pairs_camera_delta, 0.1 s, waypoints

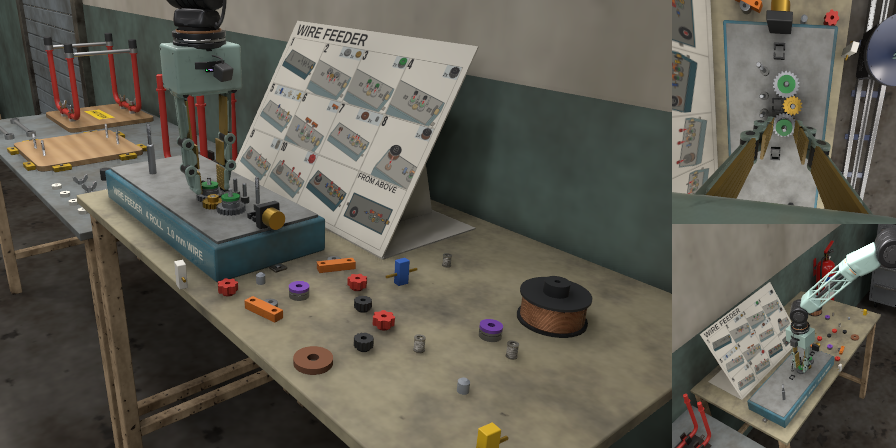R -235 -87 1191, -1 92 38, -84 20 -50, 41. Base. Camera 1308, 1 -92 -38

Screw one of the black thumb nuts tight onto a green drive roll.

position x=+2 y=-18 z=-9 | base forward=+0 left=+0 turn_left=+0.0
